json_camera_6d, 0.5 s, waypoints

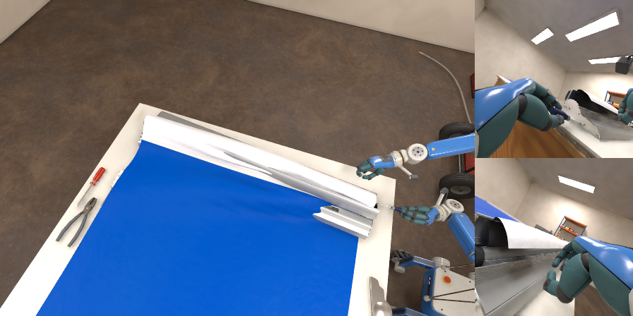R 495 78 1256, -57 62 54, -82 -36 -45, 2, tips 18 34 106, 18 60 108, 7 43 74. L 660 211 1235, -95 -19 26, 32 -44 84, 8, tips 15 -36 125, 24 -59 125, 7 -57 125. Base. Camera 1161, 4 -52 -85
{"right": {"position": [0.495, 0.078, 1.256], "rotation": [0.081, 0.700, -0.710, -0.818, -0.360, -0.448], "gripper": 0.002, "thumb": [0.018, 0.034, 0.106], "index": [0.018, 0.060, 0.108], "middle": [0.007, 0.043, 0.074]}, "left": {"position": [0.660, 0.211, 1.235], "rotation": [0.047, -0.878, -0.476, 0.323, -0.438, 0.839], "gripper": 0.008, "thumb": [0.015, -0.036, 0.125], "index": [0.024, -0.059, 0.125], "middle": [0.007, -0.057, 0.125]}, "base": [0.000, 0.000, 0.000]}

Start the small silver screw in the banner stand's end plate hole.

{"right": {"position": [0.495, 0.078, 1.256], "rotation": [0.081, 0.700, -0.710, -0.818, -0.360, -0.448], "gripper": 0.002, "thumb": [0.018, 0.034, 0.106], "index": [0.018, 0.060, 0.108], "middle": [0.007, 0.043, 0.074]}, "left": {"position": [0.660, 0.208, 1.235], "rotation": [0.047, -0.878, -0.476, 0.323, -0.437, 0.839], "gripper": 0.000, "thumb": [0.017, -0.045, 0.121], "index": [0.023, -0.053, 0.123], "middle": [0.006, -0.056, 0.125]}, "base": [0.000, 0.000, 0.000]}
